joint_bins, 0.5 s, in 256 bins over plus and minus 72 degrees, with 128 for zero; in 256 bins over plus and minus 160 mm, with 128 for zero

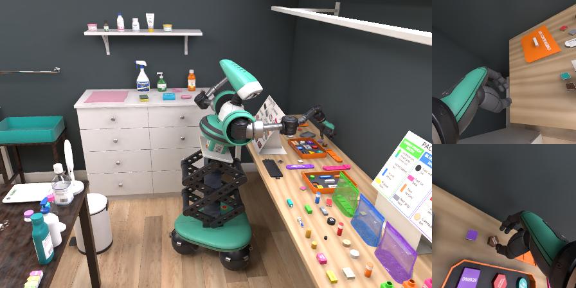R joints 106 -2 -86 44 56 -71 58, 732 41 64, -1 -1 -100, 99 -11 0, 33, tips 15 23 124, 24 71 125, 6 71 125, -10 40 66, -22 39 59. L joints 129 128 -73 119 87 -91 11, 299 564 206, 1 0 -100, -92 -39 -1, 22, tips 15 -29 125, 24 -65 126, 7 -66 125, -10 -40 66, -21 -39 59. Torso joints 128. Base. Camera -271 -1919 953, 12 90 -42, 99 -13 2

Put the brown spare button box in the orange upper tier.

122 127 126 127 123 131 133 108 128 127 128 128 129 128 128 129 128 128 128 128 128 128 128 128 128 128 128 128 128 128 59 128 128 128 128 128 128 128 128 128 128 128 128 128 128 128 128 128 128 128
